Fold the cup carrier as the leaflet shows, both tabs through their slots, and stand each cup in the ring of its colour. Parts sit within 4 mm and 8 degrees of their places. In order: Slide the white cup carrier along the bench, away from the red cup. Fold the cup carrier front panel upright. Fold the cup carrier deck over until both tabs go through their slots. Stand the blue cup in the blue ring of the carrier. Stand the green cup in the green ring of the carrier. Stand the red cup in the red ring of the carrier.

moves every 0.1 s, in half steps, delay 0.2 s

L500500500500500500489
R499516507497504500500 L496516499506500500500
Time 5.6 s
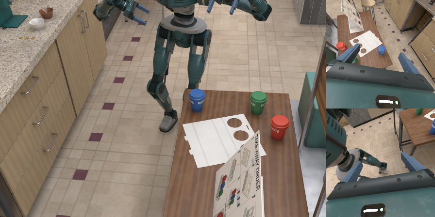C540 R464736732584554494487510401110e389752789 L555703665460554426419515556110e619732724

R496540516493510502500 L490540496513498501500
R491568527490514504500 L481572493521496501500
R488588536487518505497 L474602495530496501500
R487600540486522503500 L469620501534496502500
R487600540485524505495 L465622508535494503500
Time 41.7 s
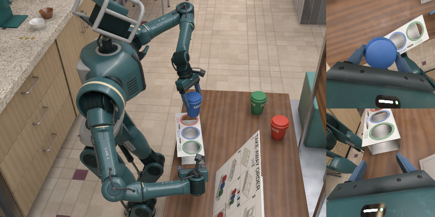C540 R513804515494552585600502506085e442764458 L519771581524595479433500426081e519701662

L487522427
L492538456500502500500
L495542482
L500528497
hold
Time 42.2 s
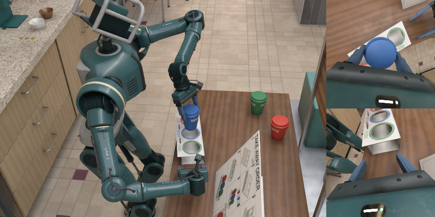C540 R513804515494552585600502506085e442764458 L515776562524595478432500426081e525703643

hold
hold
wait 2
L500520503
L502542504
L502556504
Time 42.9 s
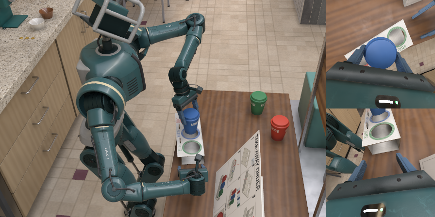C540 R513804515494552585600502506085e442764458 L516779562524595478432500427081e525705643

L500554500
L499544499
L500532500e501518493
L500524503e500512494
L500520500e501510496
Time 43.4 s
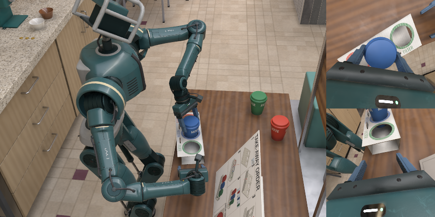C540 R513804515494552585600502506085e442764458 L516792563524595478432500427081e526714642

L500512500
hold
hold
hold
L500498500
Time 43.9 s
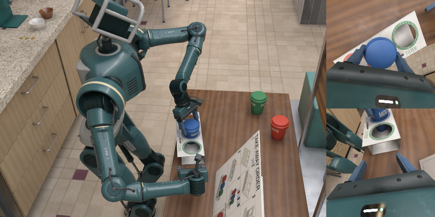C540 R513804515494552585600502506085e442764458 L516794563524595478432500427081e526715641

hold
hold
hold
L500500500500500500516
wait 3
L500498500
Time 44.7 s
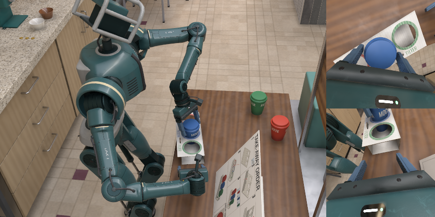C540 R513804515494552585600502506085e442764458 L516794563524595478432500427097e526715641

L497480503
L493452507
L498426517499498499500
L512414525499496499505e487442546
L545438537498490496500e482454554
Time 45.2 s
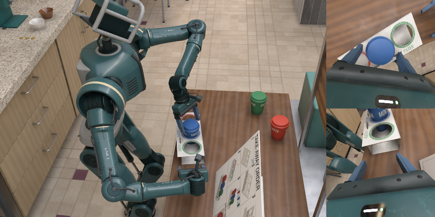C540 R513804515494552585600502506085e442764458 L515785564524594478433500426097e526710645

L582474547497484494505e478480564
L602498555496480493500
L606504557496480493503
L605504555497480492500
L606504554497478492500
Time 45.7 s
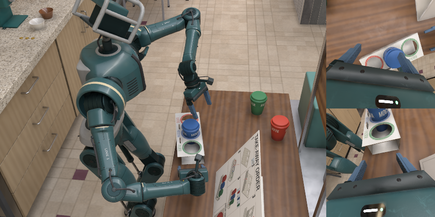C540 R513804515494552585600502506085e442764458 L535777577532592479443501418108e520705661

L605504555496478490500e484504532
L605504555496480490500
L605502555497480492500
L606502557497480492500
L605502555496480490500
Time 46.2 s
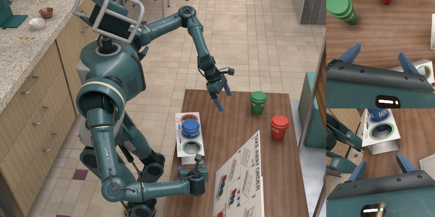C540 R513804515494552585600502506085e442764458 L563778592542589483460502408108e516707669

L603504557496480490500e501506499
L605502555497480492500
L602502553497480492500
L583502543496484493500
L560502532497488494500
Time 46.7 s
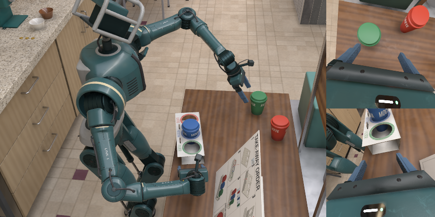C540 R513804515494552585600502506085e442764458 L590779606551585489477501403108e517710669

L534500519498492496500
L513500507
L503500500
hold
hold
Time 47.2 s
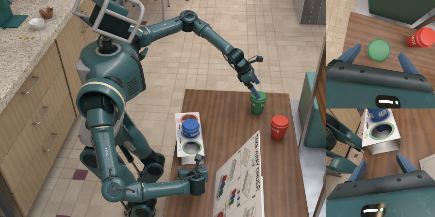C540 R513804515494552585600502506085e442764458 L599779611554584490483500401108e517712667

L508518500
L517538500
L518552498
L513552498500500500493
L506548500
L501540501
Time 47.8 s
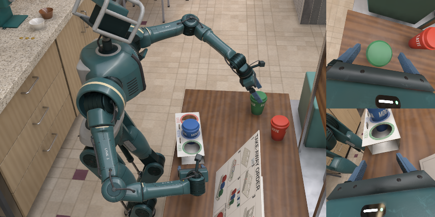C540 R513804515494552585600502506085e442764458 L602789611554584490483500401104e519717663

L500524500
hold
L500500500
hold
L500500500500500500475
L500500500
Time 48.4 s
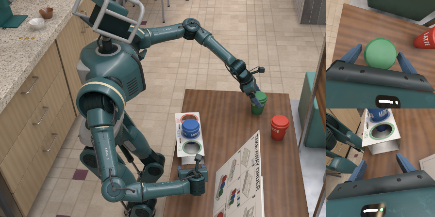C540 R513804515494552585600502506085e442764458 L602794611554584491483500401101e520720662

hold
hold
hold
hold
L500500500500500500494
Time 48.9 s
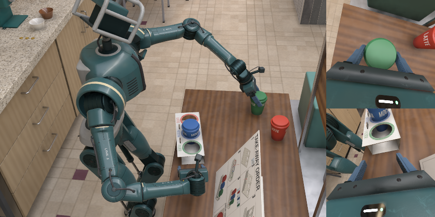C540 R513804515494552585600502506085e442764458 L602794611554584491483500401081e520720662

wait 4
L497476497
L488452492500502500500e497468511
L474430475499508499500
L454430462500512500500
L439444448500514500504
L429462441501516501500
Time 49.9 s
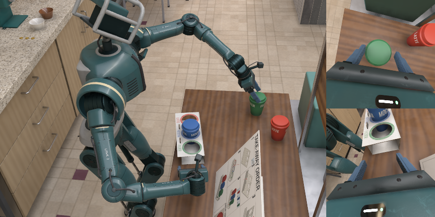C540 R513804515494552585600502506085e442765458 L597782606554583488478500402082e518713665

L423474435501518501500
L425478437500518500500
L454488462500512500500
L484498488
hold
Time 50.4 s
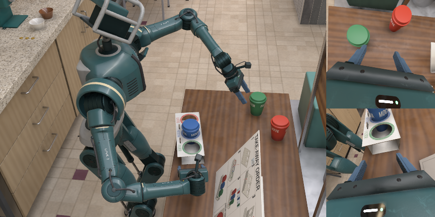C540 R513804515494552585600502506085e442765458 L580775592552583481465500406076e517709667

L501500501500500500520
L516502515500494500500
L536508534500488500532
L555516555499482501500
L564518566499480501500
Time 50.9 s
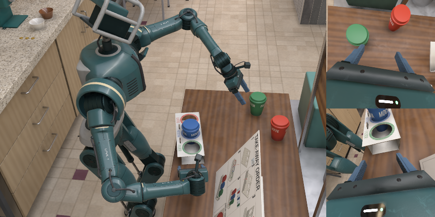C540 R513804515494552585600502506085e442765458 L583775595553583483469501405096e517709667

L558516561500480500500
L546512547500484500500
L526506525
L510502510
L501500501
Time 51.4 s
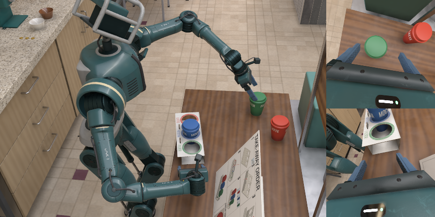C540 R513804515494552585600502506085e442765458 L596779608554584490483500402110e517712667

hold
L500500500500498500500
hold
hold
L514518502
L526536505500500500496e509510481
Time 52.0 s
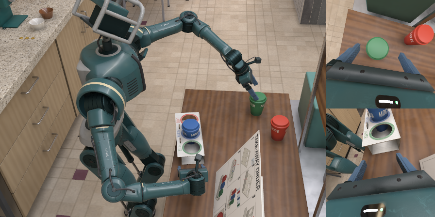C540 R513804515494552585600502506085e442765458 L596779608554584491483500401110e517713667

L526552508e512518478
L517552505501500499492
L509550503
L503540500
L500524500
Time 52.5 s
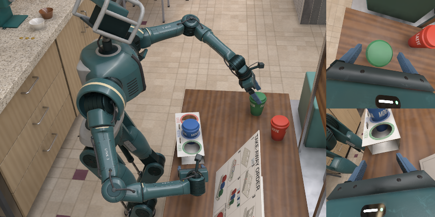C540 R513804515494552585600502506085e442765458 L601790609554584491483500401101e520718663

L500510500
hold
hold
L500500500500500500475
hold
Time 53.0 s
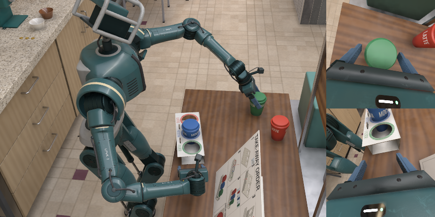C540 R513804515494552585600502506085e442765458 L601794610554584491483500401101e520719662

hold
hold
hold
hold
L500500500500500500494
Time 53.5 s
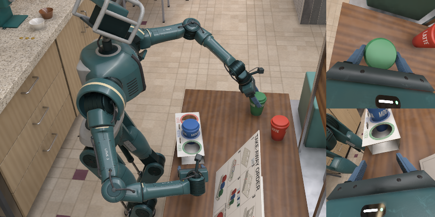C540 R513804515494552585600502506085e442765458 L601794609554584491483500401081e520719662

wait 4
L494476497500502500500
L488452492
L475430477499506499500
L457428462500510500500
L439440448500516500500
L429458441499518501500
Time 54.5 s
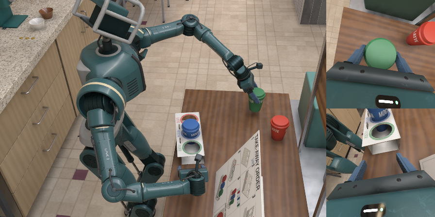C540 R513804515494552585600502506085e442765458 L596782605554583489479500402081e518714665

L425472437499518501500e496476504
L423474433500518500500
L420476433500520500500
L420478433500520500500
L422478434500520500500
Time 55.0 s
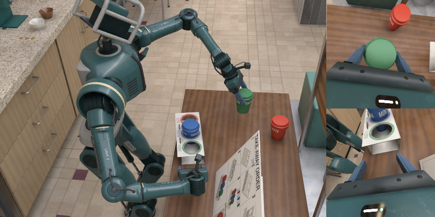C540 R513804515494552585600502506085e442765458 L574773587551584479462500408081e518708666

L422478434500520500500e509484476
L425478437500520500500e509482476
L429482441500518500500e511484471
L444484452500514500500
L460490467500510500500
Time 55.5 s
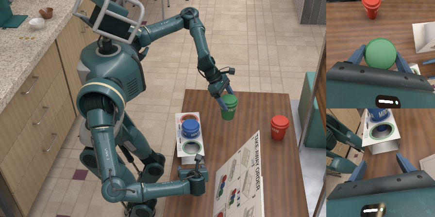C540 R513804515494552585600502506085e442765458 L557769572547583471448500415081e520705660

L478494482
hold
hold
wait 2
L478492482500506500500
L455486463500512500500
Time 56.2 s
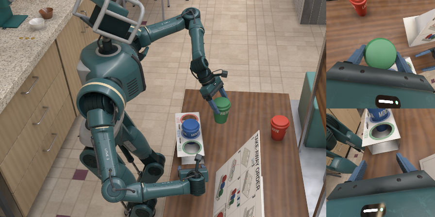C540 R513804515494552585600502506085e442765458 L551767567546584469444500417081e521704657

L432480444500516500500
L421478436500520500500e511478445
L415476430500522500500
L415480430500522500500
L415496430500520500500
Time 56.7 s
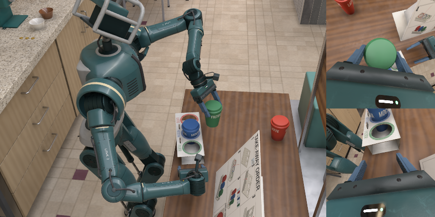C540 R513804515494552585600502506085e442765458 L536763555541583464434500425081e524700646

L421520436500518500500
L445556456500514500500e510530440
L471582478e509548462
L490584493499502501500e507554479
L499574499e504552490
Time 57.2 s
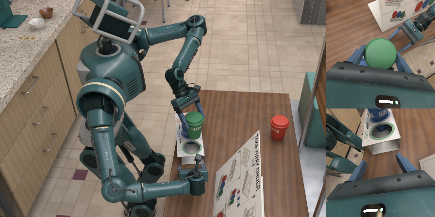C540 R513804515494552585600502506085e442764458 L518769540535584458423501436081e526705629

L500566500e503546494
L500562503e503538494
L500548503
L499536501
L500526500
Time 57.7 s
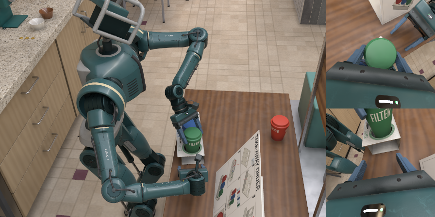C540 R513803515494552585600502506085e442765458 L517788539535584457423500437081e527717627

L500522500
hold
L500504503
L500502503
hold
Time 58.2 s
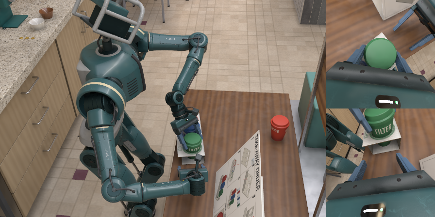C540 R513804515494552585600502506085e442765458 L517794539535583457423500437081e527720627

L500498500500500500500
hold
hold
hold
L500500500500500500516
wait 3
L499498501
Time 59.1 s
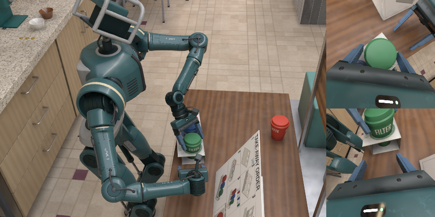C540 R513804515494552585600502506085e442765458 L517794539535583457423500437097e527720627

L496482507
L492458514
L495432523500498500500
L504418528500496500504e498438534
L539438529500494497500e497446544
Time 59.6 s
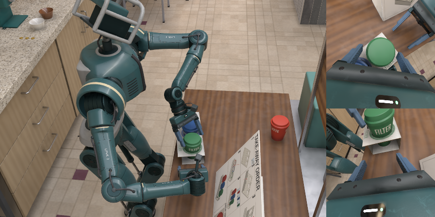C540 R513804515494552585600502506085e442765458 L516786542535583457423500436097e527715630

L581472525498490496503e496474548
L608494523496486496500e494496544
L612502521496486496503e495504543
L609502521496486496500e495504531
L609502521496486493503e496504524
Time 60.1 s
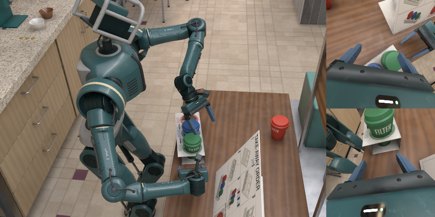C540 R513804515494552585600502506085e442765458 L536778548541581459429501429107e526709642

L611502523496484493500e498508517
L611500523496486493500e499508510
L609500521496486496500e500508503
L609502521496486496500e501508496
L609502521496486493500e503510491
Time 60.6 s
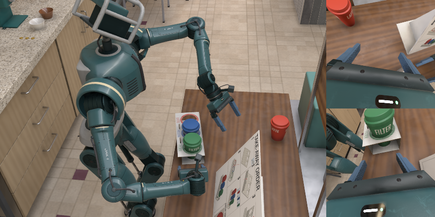C540 R513804515494552585600502506085e442764458 L565778554550578462439501421110e525710645

L611500523496486493500
L610500524497484494500
L609502521496486496500
L608500520494486494500
L602500520496486493500
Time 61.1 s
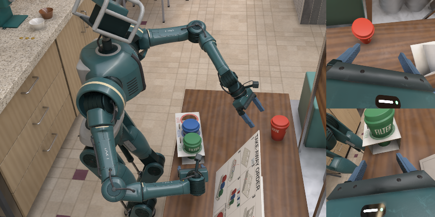C540 R513804515494552585600502506085e442764458 L594778560558574467450501413110e526714641

L584500516497488494500
L563502513498492496500
L536500506
L513500501499498499500
L504498498
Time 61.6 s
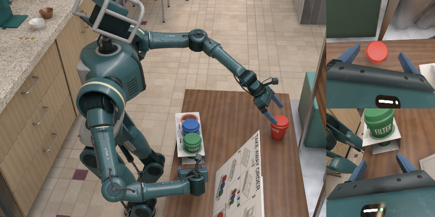C540 R513804515494552585600502506085e442764458 L614779564564571470458500409110e527720632

hold
hold
hold
L508520497
L518538495500500500496
L518552495
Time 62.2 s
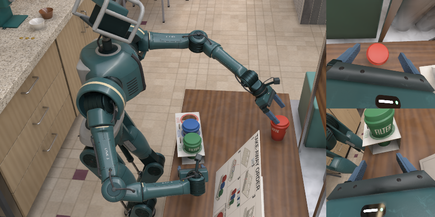C540 R513804515494552585600502506085e442764458 L614779564564571470458500409110e527721631

L516552498500500500495
L508548500
L503540500
L500524500
hold
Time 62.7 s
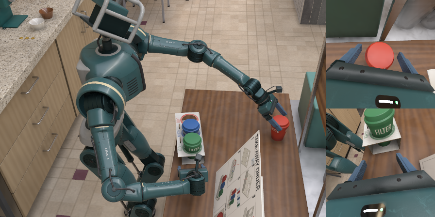C540 R513804515494552585600502506085e442764458 L618791563564571470458499409101e525730623

L500500500
L500500500501500499475
hold
L500500500500500500500
hold
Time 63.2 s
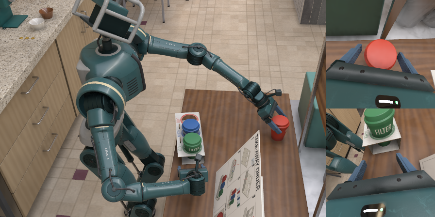C540 R513804515494552585600502506085e442764458 L618794564564571470458500409088e525731622

hold
L500500500
L500500500500500500493
L500500500500500500504
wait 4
L497474500
L490448502500504500500
L466430507500512500500e510440570
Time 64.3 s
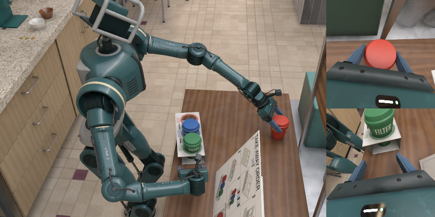C540 R513804515494552585600502506085e442764458 L618793563564571470458500409081e525730623

L435434513500520500500e507430592
L411452518500526500500e494444608
L397472518499532501500e486462605
L389492521499536501500e477480600
L390488520500538500500e473478590
